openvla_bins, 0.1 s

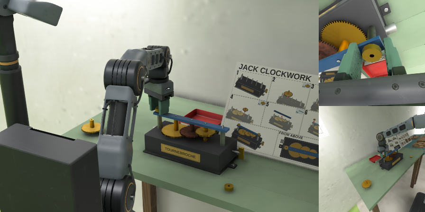R 0 7 1823, 3 91 41, -65 -29 70, 37. Base. Camera 893, -3 -91 -41

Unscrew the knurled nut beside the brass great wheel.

128 128 128 129 155 140 108 128 128 128
